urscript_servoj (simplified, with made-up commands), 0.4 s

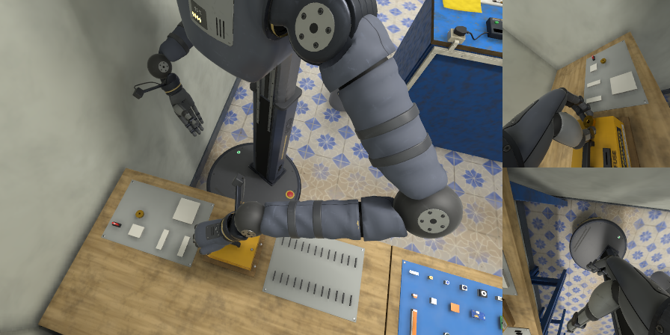R joints -45 9 0 122 39 -75 95, 175 -112 71, 9 92 -37, -8 -36 -93, 96, tips 15 -12 123, 21 106 124, 4 106 125, -13 107 122, -28 104 102. L joints 20 62 -64 115 33 -34 22, 389 210 104, 0 0 -100, -76 65 0, 16, tips 16 -30 124, 24 -62 125, 6 -61 125, -10 -43 56, -22 -42 51. Torso joints 876. Base. Camera 424 392 847, -31 -30 -90, -68 73 -1
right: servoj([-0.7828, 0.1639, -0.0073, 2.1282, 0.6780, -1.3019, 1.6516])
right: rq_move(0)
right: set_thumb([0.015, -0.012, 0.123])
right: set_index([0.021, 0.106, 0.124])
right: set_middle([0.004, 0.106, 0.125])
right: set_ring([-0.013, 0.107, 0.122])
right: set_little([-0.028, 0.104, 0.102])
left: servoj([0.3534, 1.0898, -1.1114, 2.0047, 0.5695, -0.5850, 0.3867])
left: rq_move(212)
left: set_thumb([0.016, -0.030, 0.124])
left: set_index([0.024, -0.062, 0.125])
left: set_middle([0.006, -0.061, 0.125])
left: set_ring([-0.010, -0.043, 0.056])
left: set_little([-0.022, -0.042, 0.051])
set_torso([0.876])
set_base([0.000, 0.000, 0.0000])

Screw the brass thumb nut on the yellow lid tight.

right: servoj([-0.7839, 0.1644, -0.0066, 2.1309, 0.6785, -1.3032, 1.6525])
left: servoj([0.1449, 0.9765, -0.9181, 2.0889, 0.1774, -0.8915, 0.9017])
left: rq_move(202)
left: set_thumb([0.016, -0.028, 0.124])
left: set_index([0.024, -0.064, 0.125])
left: set_middle([0.006, -0.063, 0.125])
left: set_ring([-0.010, -0.042, 0.056])
left: set_little([-0.022, -0.042, 0.050])
set_torso([0.875])
set_base([0.000, 0.000, 0.0004])
